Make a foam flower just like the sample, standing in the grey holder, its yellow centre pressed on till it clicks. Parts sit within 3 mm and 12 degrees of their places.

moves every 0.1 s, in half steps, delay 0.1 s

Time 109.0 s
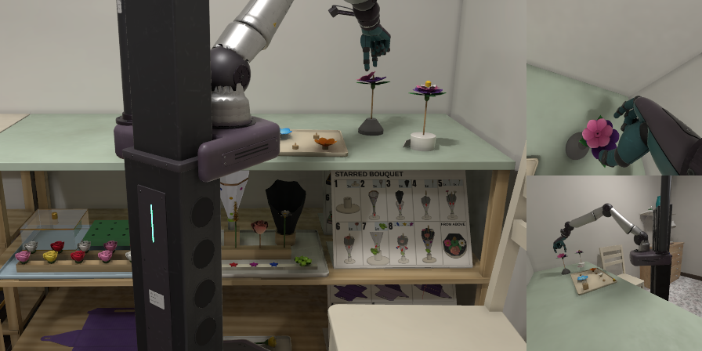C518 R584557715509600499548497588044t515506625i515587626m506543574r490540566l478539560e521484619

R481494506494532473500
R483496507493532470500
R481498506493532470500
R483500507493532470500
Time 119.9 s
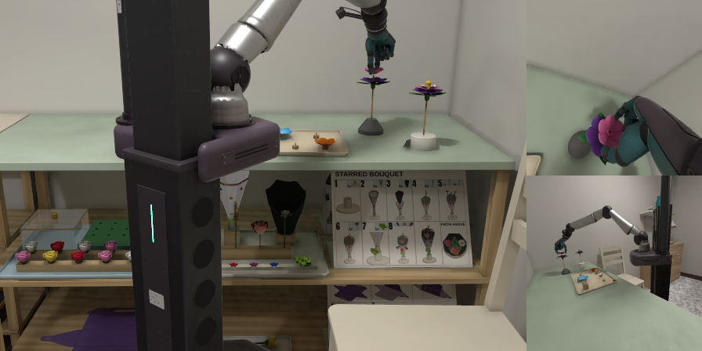C518 R586560713501600501544499590034t515513624i515580626m506543572r491541564l479539558e526486617

hold
R500502500
R500504500
R498508499
R499510497
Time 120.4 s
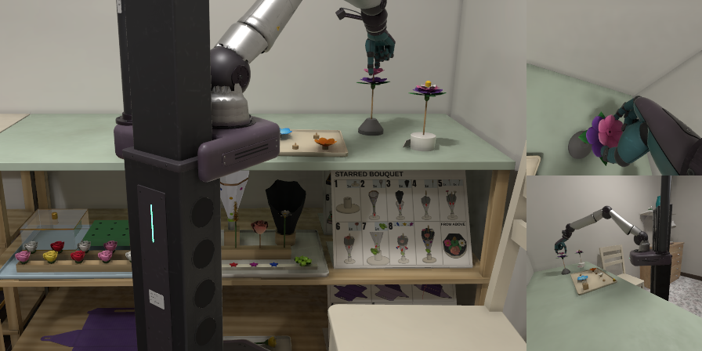C518 R587561714501600501544499590034t515513624i515580626m506543572r491541564l479539558e527486617

R499514497
R501516498
R501516498
R499512497
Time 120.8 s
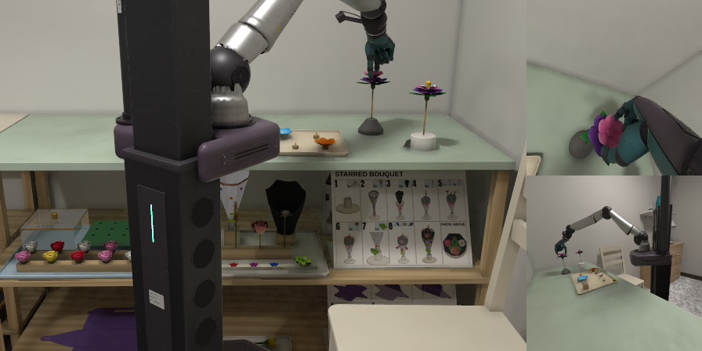C518 R587563714501600501544499590034t515513624i515580626m506543572r491541564l479539558e527487618

R499506497
hold
hold
hold
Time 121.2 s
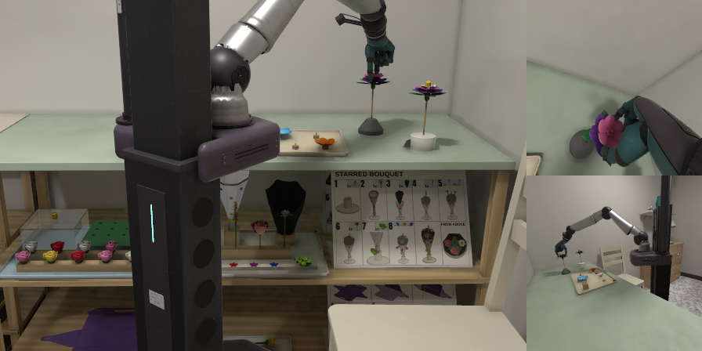C518 R586565714501600501544499590034t515513624i515580626m506543572r491541564l479539558e527487618

Rt500501500i500499500
Rt500499500i500501500
Rt500496500i500504500
Rt500495500i500505500
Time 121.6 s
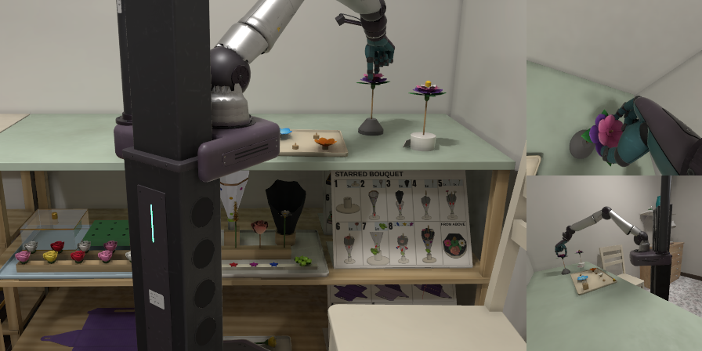C518 R586565714501600501544499590035t515512624i515581626m506543572r491541564l479539558e527487618

hold
Rt500497500i500503500
Rt500497500i500502500
hold
